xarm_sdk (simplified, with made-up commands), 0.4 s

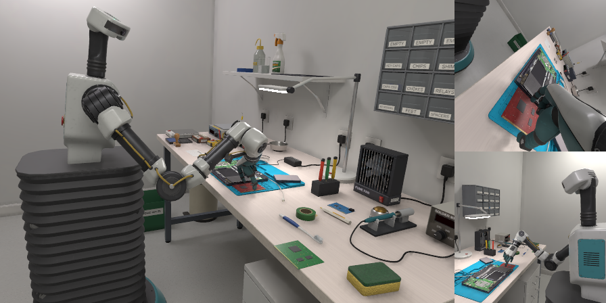R 553 -251 26, 29 -1 -96, -1 100 -1, 47, tips 15 4 122, 15 89 124, 6 44 74, -10 41 65, -22 39 59. Camera -15 -1268 460, 41 88 -26, 91 -41 4
arm.set_servo_cartesian([553.1, -250.8, 26.1, -179.3, 17.1, -179.4])
arm.set_gripper_position(416)
arm.move_thumb(14.8, 4.4, 122.3)
arm.move_index(14.8, 88.9, 123.7)
arm.move_middle(6.0, 43.8, 73.8)
arm.move_ring(-9.9, 40.9, 65.3)
arm.move_little(-21.6, 39.0, 59.5)

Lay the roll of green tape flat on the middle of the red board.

arm.set_servo_cartesian([556.6, -280.7, 75.3, -178.0, 21.1, -182.7])
arm.set_gripper_position(419)
arm.move_thumb(14.9, 4.1, 122.8)
arm.move_index(15.0, 88.4, 124.0)
arm.move_middle(6.0, 43.9, 73.9)
arm.move_ring(-9.9, 39.9, 65.9)
arm.move_little(-21.3, 39.1, 59.0)
